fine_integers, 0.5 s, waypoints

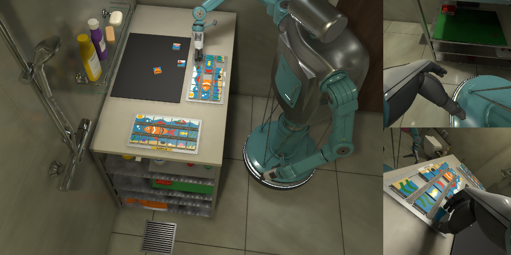R 423 -420 828, 0 0 -100, 43 91 0, 40, tips 15 19 125, 21 73 126, 4 74 125. L 213 190 472, -42 -51 -75, -87 -3 50, 96, tips 15 12 123, 21 -106 124, 4 -106 125. Base. Camera 882 861 2219, -17 -52 -84, -95 31 0
42283,-41979,82832,-6836,-30636,3,3991,1475,1862,12454,2078,7328,12568,356,7377,12510,21301,18963,47194,18565,-15504,155,9600,1516,1197,12310,2121,-10565,12425,412,-10618,12530,0,0,0

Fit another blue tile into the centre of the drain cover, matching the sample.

46812,-41621,86589,-10784,-29490,20,4366,1486,1722,12452,2075,7562,12576,358,7517,12505,21280,18979,47205,18565,-15505,156,9600,1514,1197,12310,2122,-10565,12425,412,-10618,12530,7,1,1
